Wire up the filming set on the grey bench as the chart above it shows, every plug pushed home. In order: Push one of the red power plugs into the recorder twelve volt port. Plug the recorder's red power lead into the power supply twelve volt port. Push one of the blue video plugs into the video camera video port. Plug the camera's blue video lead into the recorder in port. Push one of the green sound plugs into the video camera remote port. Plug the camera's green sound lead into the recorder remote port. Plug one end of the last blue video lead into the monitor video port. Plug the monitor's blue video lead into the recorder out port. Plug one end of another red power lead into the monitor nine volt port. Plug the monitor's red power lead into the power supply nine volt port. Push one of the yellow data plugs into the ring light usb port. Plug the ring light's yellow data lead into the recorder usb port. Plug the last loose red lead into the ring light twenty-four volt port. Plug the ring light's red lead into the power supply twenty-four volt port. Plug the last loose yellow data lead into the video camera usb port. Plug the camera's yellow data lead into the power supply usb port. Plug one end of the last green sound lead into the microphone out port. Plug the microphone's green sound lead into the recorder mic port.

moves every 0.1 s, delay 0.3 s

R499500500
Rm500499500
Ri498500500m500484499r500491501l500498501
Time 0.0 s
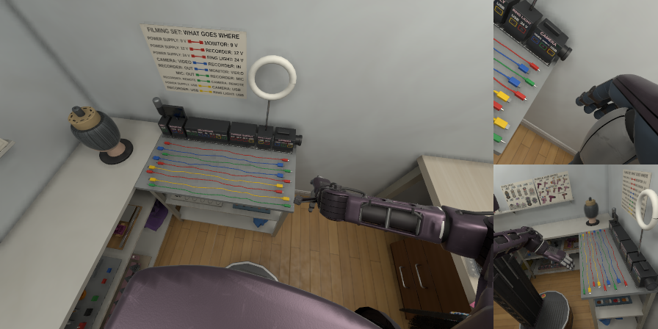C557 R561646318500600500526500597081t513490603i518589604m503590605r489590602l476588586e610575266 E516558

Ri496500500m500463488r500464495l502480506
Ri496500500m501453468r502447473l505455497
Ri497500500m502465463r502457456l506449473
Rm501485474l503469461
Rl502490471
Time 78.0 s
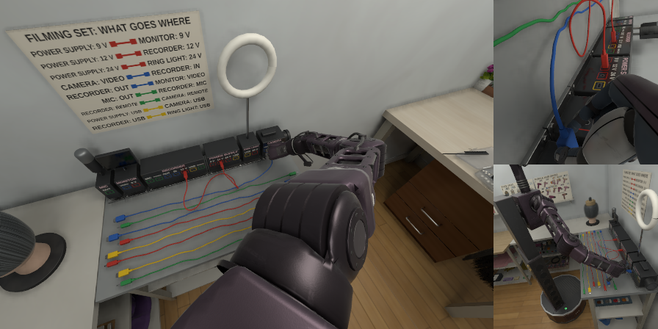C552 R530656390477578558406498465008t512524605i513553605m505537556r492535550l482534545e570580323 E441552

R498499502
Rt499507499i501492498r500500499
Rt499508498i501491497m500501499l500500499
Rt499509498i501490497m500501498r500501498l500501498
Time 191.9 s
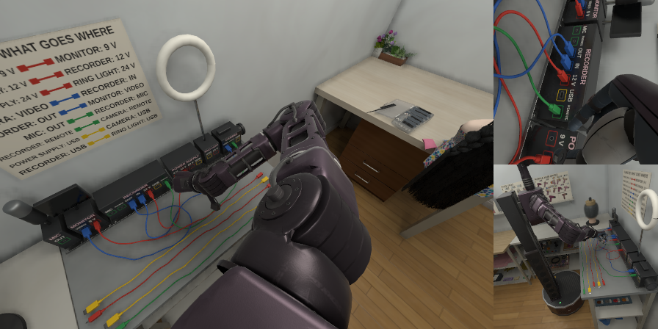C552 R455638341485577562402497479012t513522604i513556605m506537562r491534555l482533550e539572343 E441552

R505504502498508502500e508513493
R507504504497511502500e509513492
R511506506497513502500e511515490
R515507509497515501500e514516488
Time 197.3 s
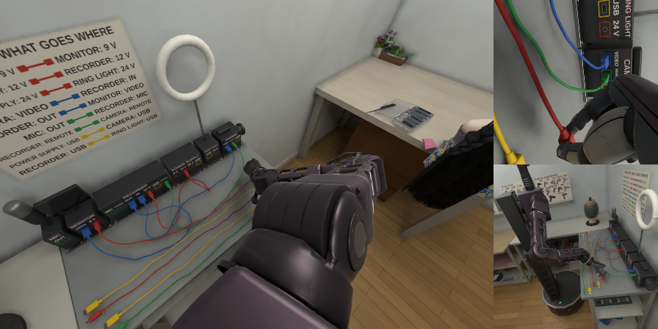C552 R516656370537577552421497561002t512528605i514549606m506537555r492534549l482533545e571588317 E441552

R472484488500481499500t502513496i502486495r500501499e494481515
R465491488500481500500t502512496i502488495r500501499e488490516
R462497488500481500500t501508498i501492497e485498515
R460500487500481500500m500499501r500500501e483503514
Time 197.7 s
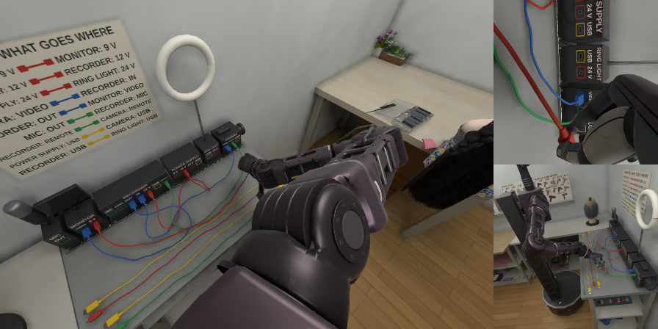C552 R509645366524577560408497540002t512528605i513549606m506537554r492535548l482534544e575572323 E441552

R459501487500481500500t501509497i501490497l501500501e483506512
R458501487500480501500t502511497i502489497e483509509
R458501487500480501500t502512496i502488496m500500499r500500499l501500500
R459501487500480500500t502513496i502487495l500500499
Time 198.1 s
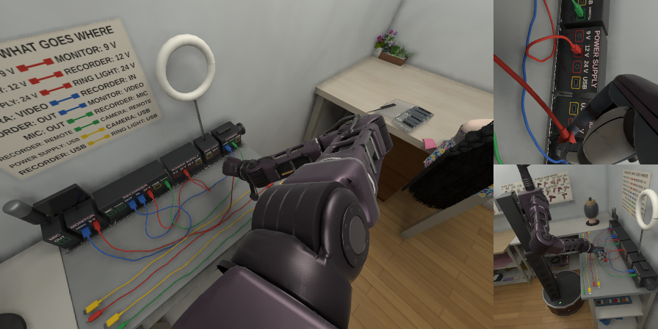C552 R492643360505576564400498510003t512528605i513549606m506537554r492536548l482535543e569570329 E441552

R458502487499480500500t502514495i502486494m500501499
R459502488499481500500
R458502488499480500500
R459502488499480500500m500500499
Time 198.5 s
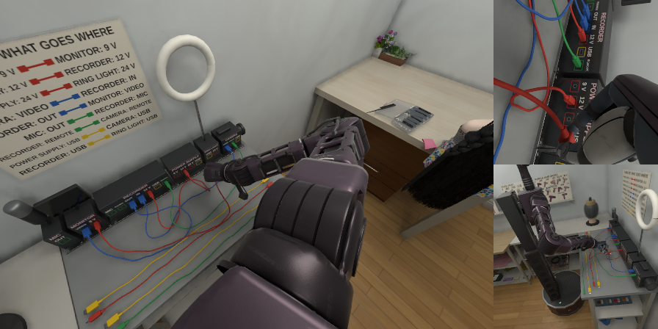C552 R476643355488576564401498485002t512528605i513549606m506537554r492536548l482535544e561575333 E441552

R461506491499481501500
R464513497499481501500
R470520504500483500500
R478524511500486500500
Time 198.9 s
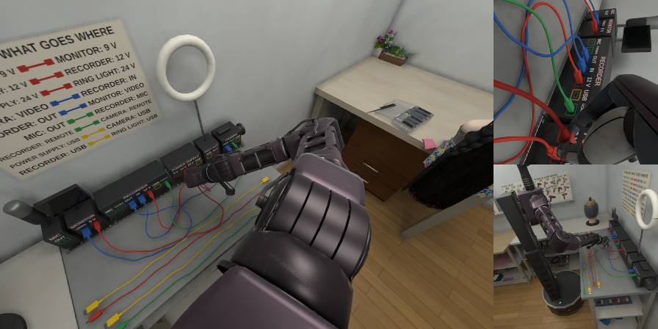C552 R457645349469577556411498454003t512528605i513548606m506538553r492536548l482535543e550579337 E441552

R485522514500490500500
R489515514500494500500
R492509509t502513496i502489496r500501499
R496503503500499500500t502511497i502490497
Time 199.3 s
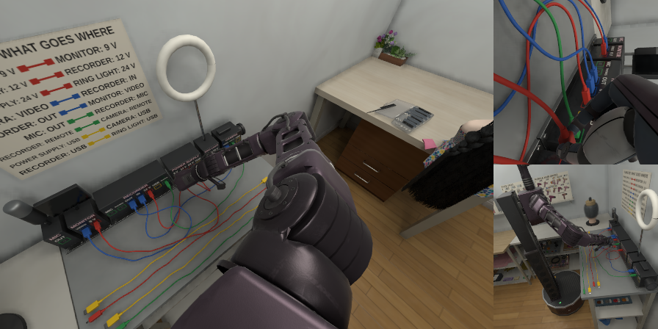C552 R445653351457577548424497436003t512528605i513548605m506538552r492536548l482535543e535578341 E441552

Rt502510497i501491497
R501499499t502508498i501493498m500500501r500499501
R501500499m500499502r500499502l500500501
Rm500499503l500499502
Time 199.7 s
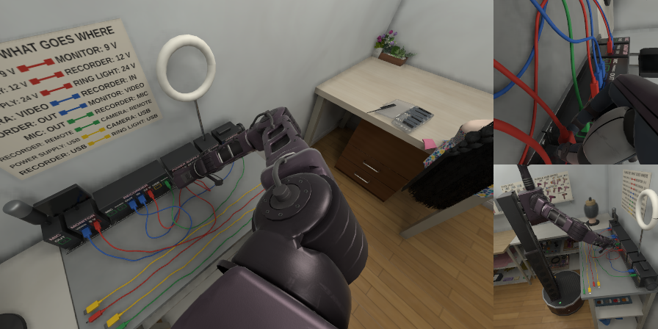C552 R442657355455577546426497433003t512528605i514549606m506538552r492536547l482535543e525577343 E441552

hold
hold
hold
hold
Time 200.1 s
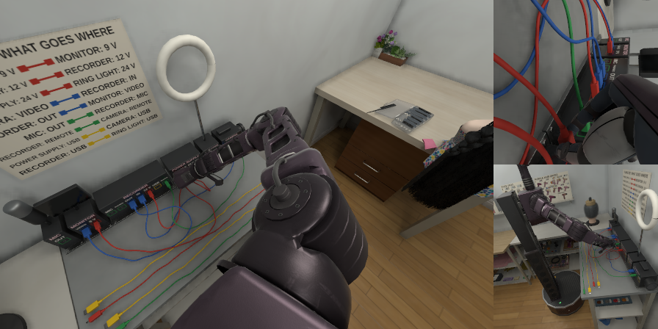C552 R442657355455577546426497433003t512528605i513549606m506537555r492535549l482534545e526577343 E441552

hold
R498499501498500499500
R497498504496500499500
R496497505497500499500
R496499504
R497499502
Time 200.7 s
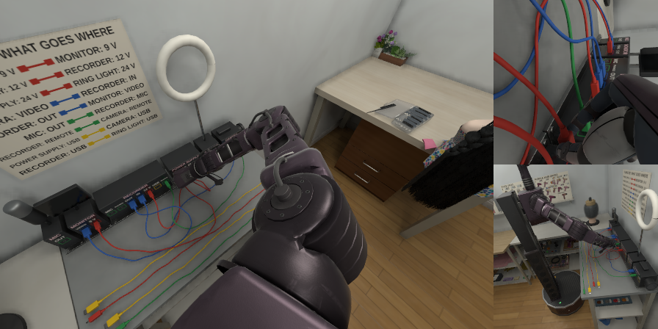C552 R442657355455577545426497433002t512528605i513549606m506537555r492536549l482534545e524576343 E441552

R498499502
hold
hold
Rt500510497i501491497
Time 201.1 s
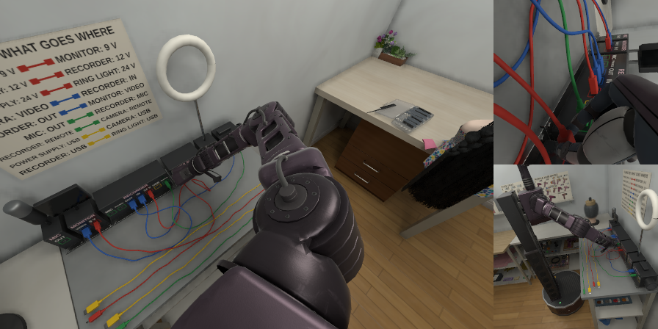C552 R441656357456579543426496433002t513528605i514549606m506537555r492536549l482534545e521574344 E441552

R499500500t500511497i501489497m500500499l500501499
Rt500512496i501488496m500501498r500500499
R499500501t501519493i503481492m500501499
R498500502t503528487i506472486
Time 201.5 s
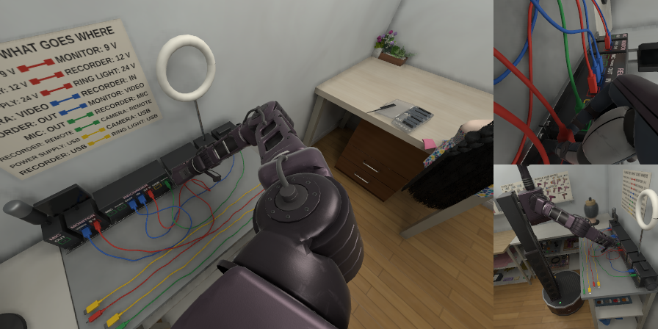C552 R440656357456579543426496433002t513528605i513549606m506537555r492536549l482534545e520574344 E441552

R497500503t503530485i504470483
R496500503t503530485m500500499r499501499l500500499
R495499504
hold
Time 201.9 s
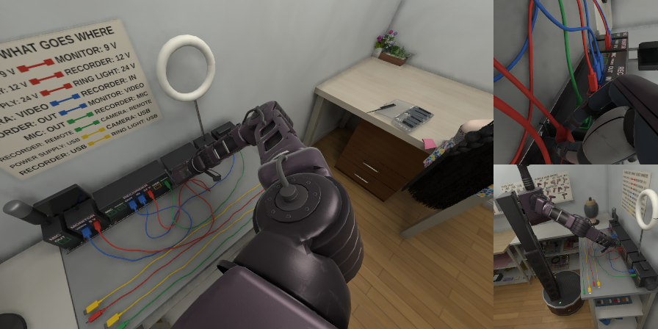C552 R440656358456579543426496433001t513529604i518548606m506538554r492535548l481535544e520574344 E441552

hold
hold
Rt506538477i508463474
R496500504t506540475i508461472
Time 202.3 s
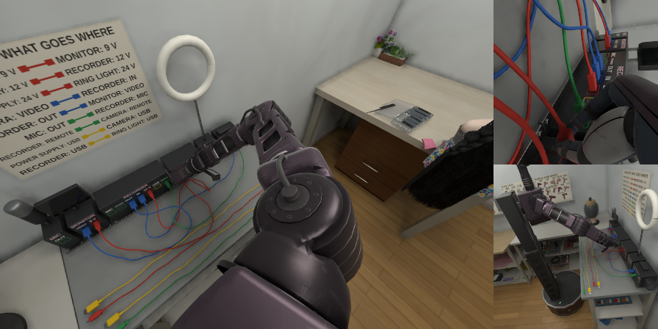C552 R439656358456579543426496433001t513529604i514548606m506538553r491536547l481535543e518574344 E441552

R496500505t506540474i509461471
R495500506t505539475
Rt504536476i509458469
R495500506t503534478i510456468
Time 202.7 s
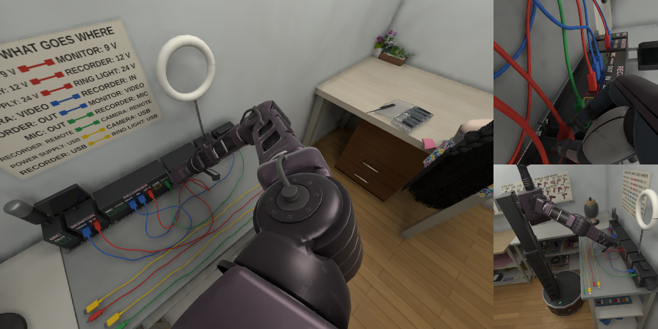C552 R439656359456579542426495432000t514531604i514549606m506538553r491536547l481535543e518574344 E441552

hold
R495500506t501532480i510454467
R495500506
R494500507
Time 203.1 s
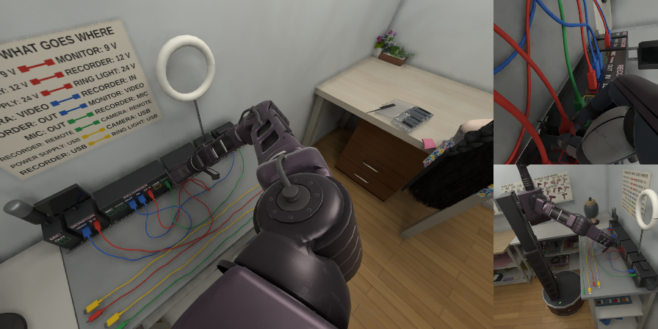C552 R439656359456579542427495432000t517535602i513553606m506538553r491536547l481535543e517574344 E441552

R493500508
R493499509t498530481i510453466
R493499508
Rt499531479i510454469
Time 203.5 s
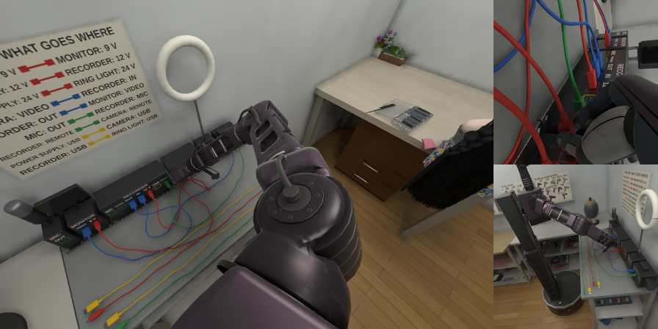C552 R438656360456579542427495432000t518536602i513553606m506538553r491536547l481535543e516574345 E441552

R495501507
Rt497526482i511452468
Rt492521486
hold
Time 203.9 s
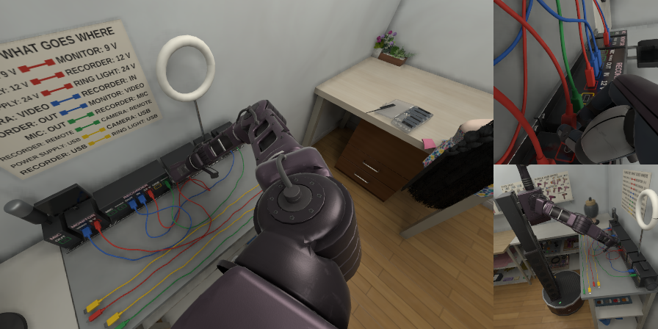C552 R437656361456579542427495432000t521541600i512556607m506538553r491536547l481535543e515573345 E441552

hold
Rt488514492i509458476m500500499r500500499
R502502502t485507497i507464483
Rt484502499i506468487
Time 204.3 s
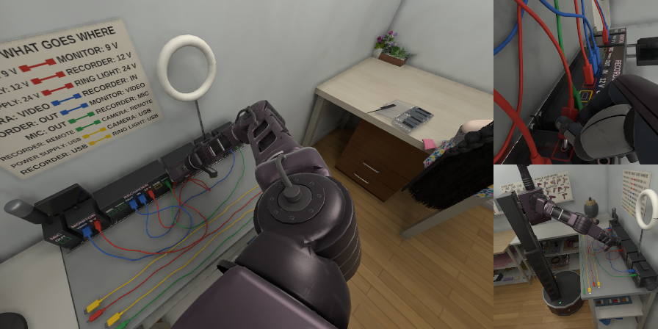C552 R437656361455579542427495432000t527545598i512555606m506538553r491536547l481535543e515573344 E441552

R502502502t483501500i505472489
Rt483502500i505475491
R501501503t484503499i504477492
Rt489507497i503480494
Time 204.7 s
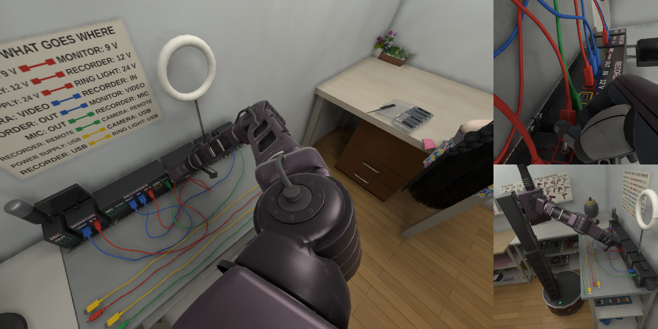C552 R437656360455579542427495432000t526541600i512553607m506538552r491536547l481535543e515574344 E441552

R500500501t494509496i503483494
R500500499t498511496i502486495
R500500499t500512497i502488496
R500500498t502512496
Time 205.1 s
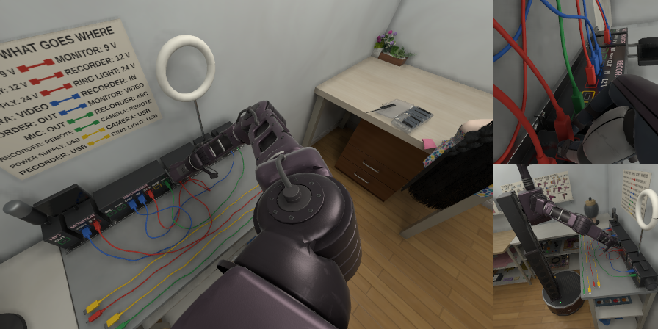C552 R437656360456579543426495433001t513530604i513550606m506538552r491536547l481535543e516574344 E441552

R501499497t503512496i502490496
R501499497t504512496i502490497
R501500497t503509498i501493498m499500501
Rt502507498i500494498m499500502r500499502l501500501
